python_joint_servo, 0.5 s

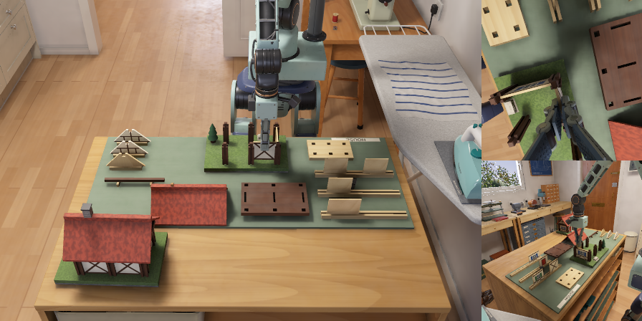R joints 21 26 16 117 -11 38 -88, 455 -51 107, 0 0 -100, 100 1 0, 3. Torso joints 436. Base. Camera 1638 -92 1069, -75 -2 -66, -2 100 0
arm.servo_j([0.360, 0.454, 0.284, 2.038, -0.197, 0.671, -1.533])
arm.gripper.move(0.003)
torso.move(0.436)
base.move(0.000, 0.000, 0.000)

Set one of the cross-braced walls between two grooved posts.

arm.servo_j([0.349, 0.488, 0.272, 2.046, -0.215, 0.627, -1.518])
arm.gripper.move(0.000)
